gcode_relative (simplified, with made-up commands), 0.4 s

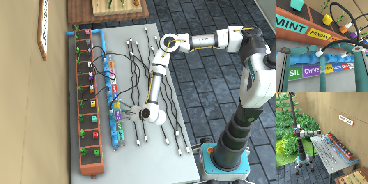R 719 -54 869, 81 -43 -39, -40 -90 17, 39, tips 0 -23 199, 29 11 200, -19 14 199. Base. Camera 576 956 2294, 0 -62 -78, -100 0 0

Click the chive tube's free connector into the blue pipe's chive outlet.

G91 G1 X-32.6 Y17.4 Z27.1 A1.4 B2.4 C-0.1 S29.2
M100 (thumb) 0.0 3.5 -0.1
M100 (index) -8.0 0.7 -1.4
M100 (middle) 3.4 -2.4 0.0
